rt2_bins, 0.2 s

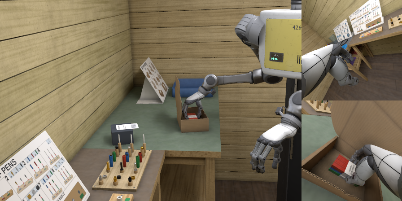R 88 -576 52, 2 -2 -100, 77 -63 3, 47, tips 13 18 134, 25 81 136, 7 81 135, -11 81 131. L 577 190 180, 16 -4 -99, -96 21 -16, 61, tips 12 -12 134, 25 -89 135, 7 -90 135, -11 -90 131. Base. Camera 1539 760 720, -63 -73 -27, -75 66 -5

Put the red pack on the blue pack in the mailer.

0 128 128 128 128 128 128 120 127 124 129 128 132 128 128 132 128 128 132 128 128 129 128 128 128 128 103 128 128 128 128 128 128 128 128 128 128 128 128 128 128 128
